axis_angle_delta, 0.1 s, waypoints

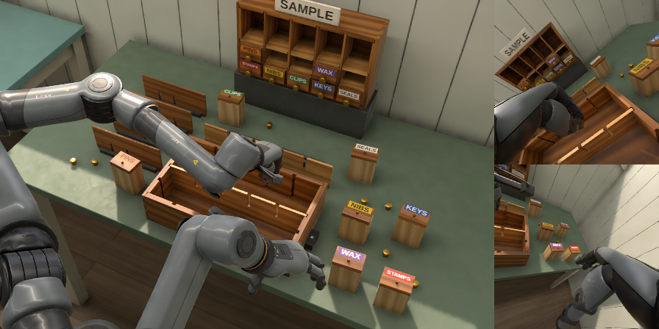R 442 -437 261, -1 -1 -100, 96 -27 -1, 96, tips 17 -13 122, 29 106 123, 6 107 125, -18 107 121. L 622 -162 171, 7 3 -100, -89 -45 -8, 0, tips 17 -40 123, 24 -52 125, 6 -50 124, -13 -41 61. Base. Camera 71 -846 1164, 39 56 -73, 81 -58 0

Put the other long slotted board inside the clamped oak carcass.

right position: 0.1 0.2 0.0; rotation: -0.51 0.18 0.84 0.6; thumb: 0.0 0.0 0.0; index: 0.0 0.0 0.0
left position: 1.2 1.6 -0.5; rotation: 0.05 0.87 -0.48 0.9; gripper: 0.2; thumb: 0.0 0.6 0.0; index: 0.0 -0.7 0.0; middle: 0.0 -0.8 0.0; ring: 0.0 0.1 0.3
base: 0.0 0.0 0.0
